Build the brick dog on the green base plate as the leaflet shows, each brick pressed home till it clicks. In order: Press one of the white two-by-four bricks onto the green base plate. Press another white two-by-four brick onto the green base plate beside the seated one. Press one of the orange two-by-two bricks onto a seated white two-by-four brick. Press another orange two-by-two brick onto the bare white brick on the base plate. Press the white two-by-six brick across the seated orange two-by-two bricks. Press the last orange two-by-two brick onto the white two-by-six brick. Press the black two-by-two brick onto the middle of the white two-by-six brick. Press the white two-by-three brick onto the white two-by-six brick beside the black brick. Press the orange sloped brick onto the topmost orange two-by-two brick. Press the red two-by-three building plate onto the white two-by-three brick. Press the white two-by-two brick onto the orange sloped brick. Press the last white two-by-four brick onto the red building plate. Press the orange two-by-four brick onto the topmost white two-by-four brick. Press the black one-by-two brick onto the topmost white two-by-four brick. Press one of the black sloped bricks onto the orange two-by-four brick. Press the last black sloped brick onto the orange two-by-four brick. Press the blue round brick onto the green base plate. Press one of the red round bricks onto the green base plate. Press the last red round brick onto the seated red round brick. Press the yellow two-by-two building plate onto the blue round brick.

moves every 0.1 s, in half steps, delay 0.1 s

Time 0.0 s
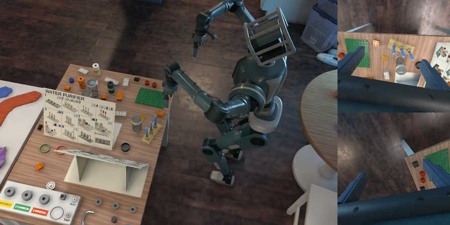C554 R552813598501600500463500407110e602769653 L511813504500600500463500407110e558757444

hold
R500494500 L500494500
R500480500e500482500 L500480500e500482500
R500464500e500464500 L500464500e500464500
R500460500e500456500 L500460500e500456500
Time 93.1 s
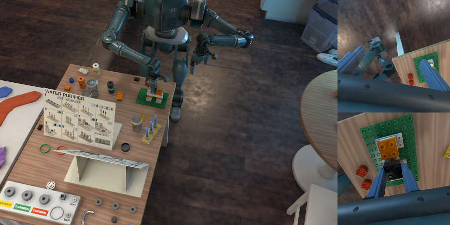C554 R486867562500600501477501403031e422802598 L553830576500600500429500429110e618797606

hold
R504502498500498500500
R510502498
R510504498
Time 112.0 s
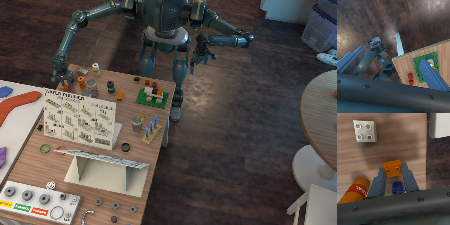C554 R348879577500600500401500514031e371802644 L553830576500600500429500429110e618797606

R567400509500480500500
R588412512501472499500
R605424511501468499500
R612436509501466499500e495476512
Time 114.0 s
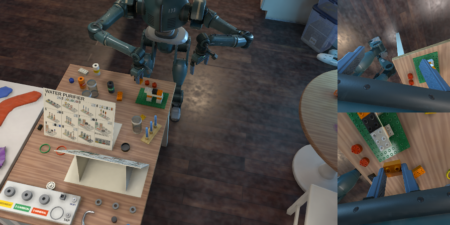C554 R468851565499600500457500410031e402792606 L553830576500600500429500429110e618797606

R623526479499470499500
R614534481499474499500
R579542487499482499500
R542544492499490499500
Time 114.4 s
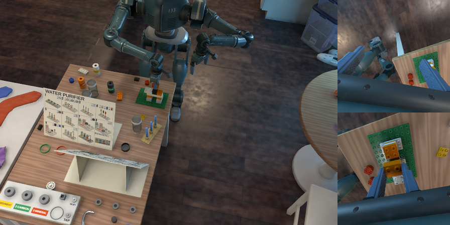C554 R493857561500600501476501403031e425795597 L553830576500600500429500429110e618797606

R512530495
hold
R500500500
hold
hold
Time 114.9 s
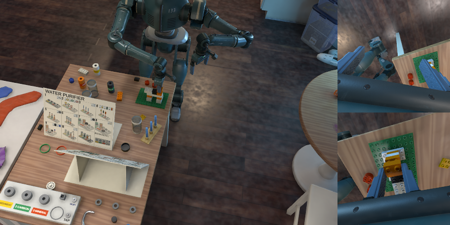C554 R496862560500600500479500402031e431798596 L553830576500600500429500429110e618797606

hold
R499502499500498500500
R500506497
R499510499
R500510500
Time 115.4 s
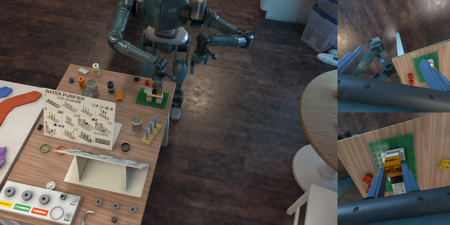C554 R496863560500600500479500402031e431799596 L553830576500600500429500429110e618797606

R500508500
R500508500
R500510500
R500514500
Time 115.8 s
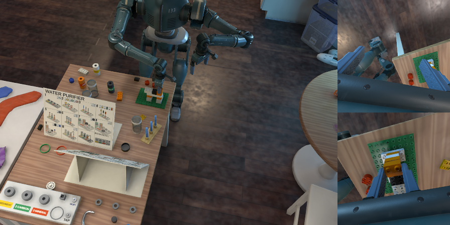C554 R496864560500600500479500402031e431800596 L553830576500600500429500429110e618797606

R500518500
R499520501
R499518501
hold
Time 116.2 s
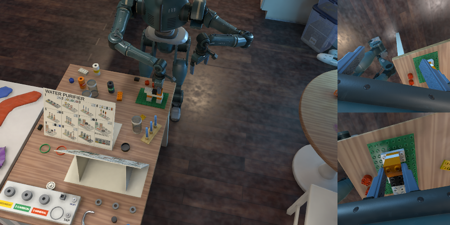C554 R496865560500600500479500402031e431800596 L553830576500600500429500429110e618797606

hold
R499510501501498499511
R499504501
R500502500
hold
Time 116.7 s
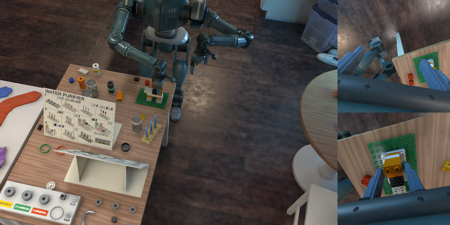C554 R496866560501600501480501402041e431801596 L553830576500600500429500429110e618797606

hold
hold
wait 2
R500482500
R496462502500502500500
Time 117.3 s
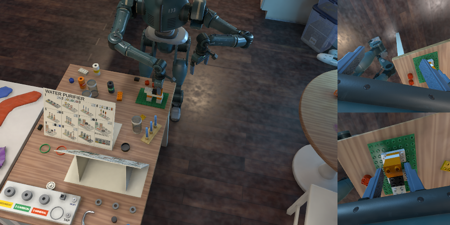C554 R496865560501600500480501402042e431800596 L553830576500600500429500429110e618797606

R481442510500504500500
R461438519501508501500
R435456531500512503500
R421482537499514501500
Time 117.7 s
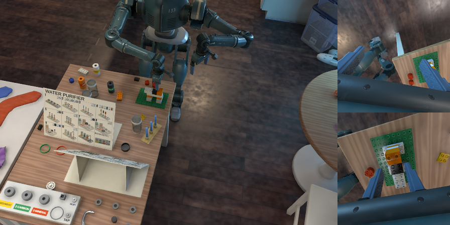C554 R492855562501600500477500403042e426795596 L553830576500600500429500429110e618797606

R427500534500512500500
R449504524501510501500
R474504514
hold
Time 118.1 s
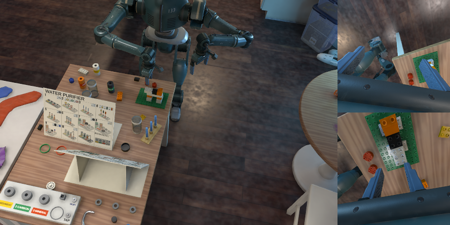C554 R478853568500600499469499405042e411793601 L553830576500600500429500429110e618797606

hold
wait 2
B500500501
B501496511
B504489528
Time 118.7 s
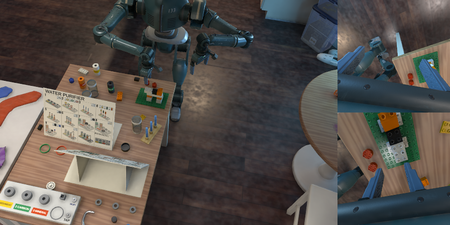C554 R477853569499600500468500405042e410793602 L553830576500600500429500429110e618797606

B506482546
R499500499 B508478555
B508478555
B506482545
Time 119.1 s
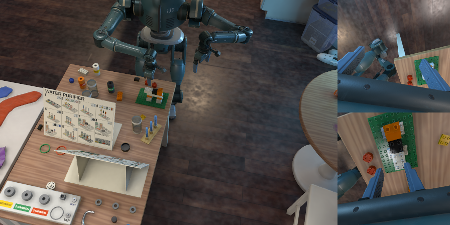C554 R482853566499600500479500402042e412793591 L557830581500600500438500422110e618797619

B503489528
hold
hold
hold
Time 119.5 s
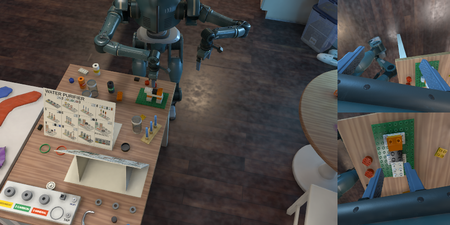C554 R487853564499600500488500401042e415793582 L560830586500600500445500416110e617797629

hold
hold
R477498496500502500506
R451496491
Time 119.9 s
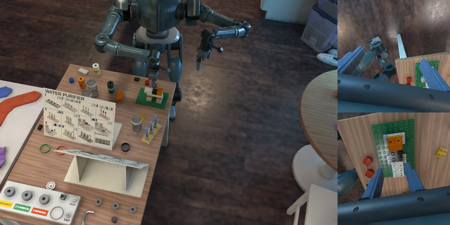C554 R486853564499600500488500401042e415793582 L560830586500600500445500417110e617797629

R417494485500504500500
R394492480500506500500
R380490478500508500500
R376490477500508500500
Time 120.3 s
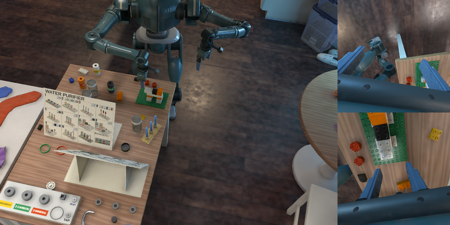C554 R468851560499600499484499401048e401793587 L560830586500600500445500417110e617797629

R374490476500508500500
R374490476500508500500
R376490477500508500500
R374490476500508500500
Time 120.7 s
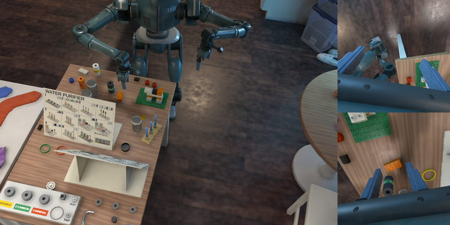C554 R445849556500600499479499402048e383792598 L560830586500600500445500417110e617797629

R374490476501508501500
R373490477501508501500
R373490477500508500500e461488546
R374490476499508501500
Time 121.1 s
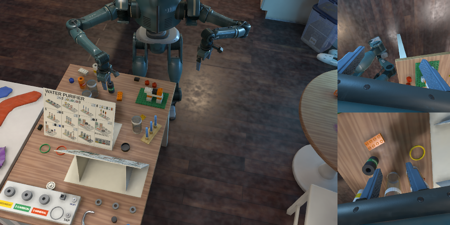C554 R415847551500600500473500404048e371791610 L560830586500600500445500417110e617797629

R374490476499508501500
R374494476500508500500
R374506476500508500500
R378522477499508501500
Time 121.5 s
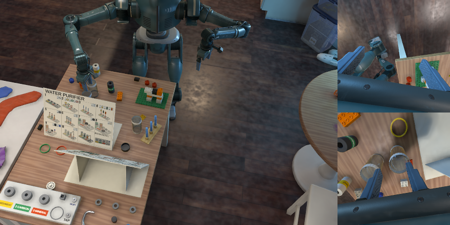C554 R388846546501600500467500405048e366790617 L560830586500600500445500417110e617797629

R394552480499506501500
R417582485499506501500
R453606490
R481614494
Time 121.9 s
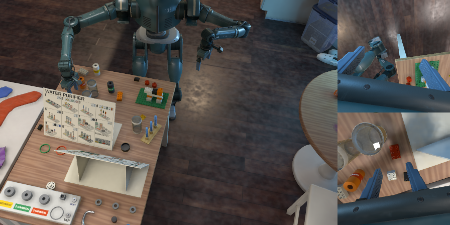C554 R368858543501600500463500407048e366793618 L560830586500600500445500417110e617797629

R499600499
R500572500
R503538500500500500500
hold
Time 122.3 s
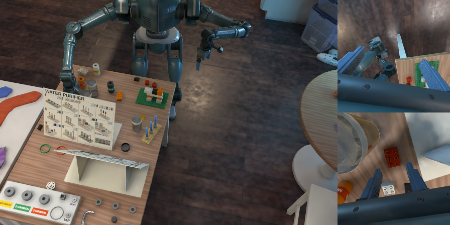C554 R367876543500600500463500407048e368800615 L560830586500600500445500417110e617797629

hold
hold
R500500500
hold
R500510500
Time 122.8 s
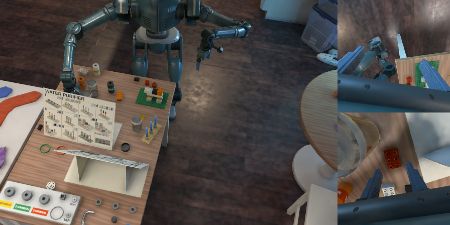C554 R367877543500600500463500407048e369801615 L560830586500600500445500417110e617797629

R499528501501498501500
R499544501
R499550501e512514487
R500538500
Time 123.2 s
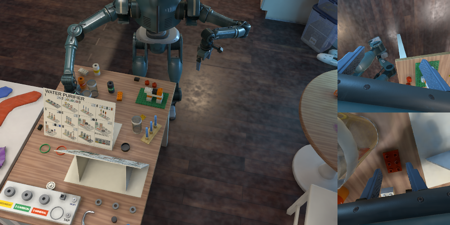C554 R367883543500600501464501407048e370803613 L560830586500600500445500417110e617797629

R500518500
hold
hold
R500500500500500500460
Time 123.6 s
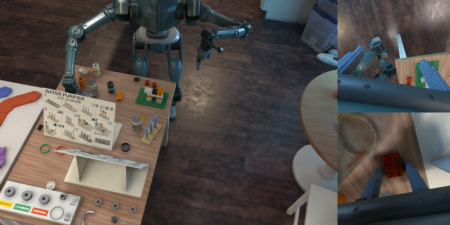C554 R367887543500600501464500407048e371804612 L560830586500600500445500417110e617797629

R500500500500500500460
R500500500500500500460
R500500500500500500466
hold
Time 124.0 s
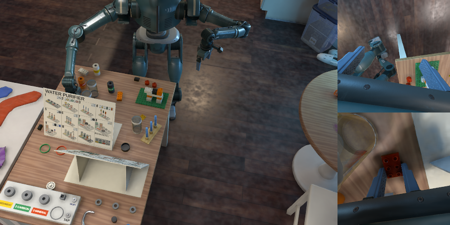C554 R367887543500600501464500407031e371804612 L560830586500600500445500417110e617797629

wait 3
R500476500
R500448500
R500416500
R501394501
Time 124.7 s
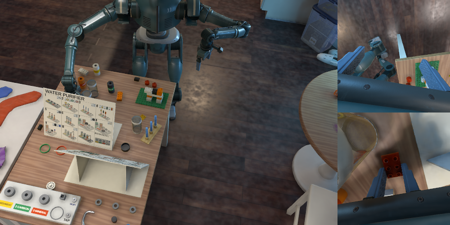C554 R367882543500600500464500407031e370802613 L560830586500600500445500417110e617797629

R500378500500500500500
R504372501
R520376505
R539384508500498500500
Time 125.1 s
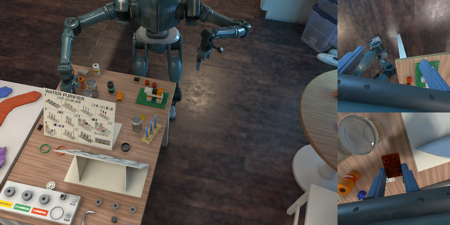C554 R367858543500600500464500407031e366794617 L560830586500600500445500417110e617797629

R572408513500496500500
R599440519501496499500
R616478523501496499500e507486490
R623506524501494499500
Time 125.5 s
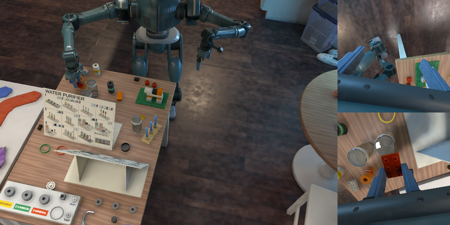C554 R378839545499600499465499406031e365788619 L560830586500600500445500417110e617797629

R627522525501494499500
R627528525501494499500
R623530524501494499500
R623530524501494499500
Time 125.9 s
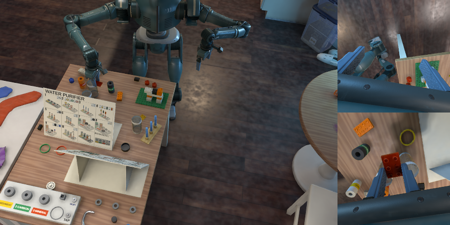C554 R407841551499600500469500405031e368788614 L560830586500600500445500417110e617797629

R623528524499496499500
R625528526499494499500
R623528524e556504443
R623528524501494499500
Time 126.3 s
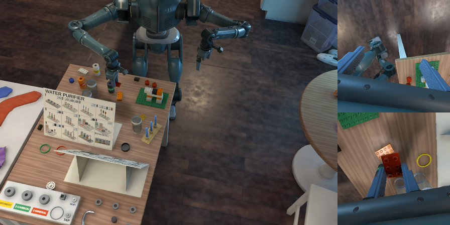C554 R430846555499600499472499404031e376791604 L560830586500600500445500417110e617797629

R623528524501494499500
R622532526500494500500
R618536525500496500500
R609538522499496499500
